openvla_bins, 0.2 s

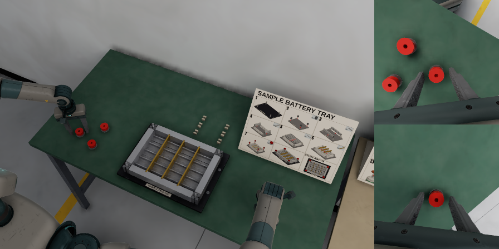R 295 385 1467, 3 58 81, 15 80 -58, 63. L -508 30 1752, 3 58 81, -99 14 -6, 63. Base. Camera 1455, -3 -58 -81

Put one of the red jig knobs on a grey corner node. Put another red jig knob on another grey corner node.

128 129 130 128 128 128 126 128 129 129 128 128 128 126 128 128 128
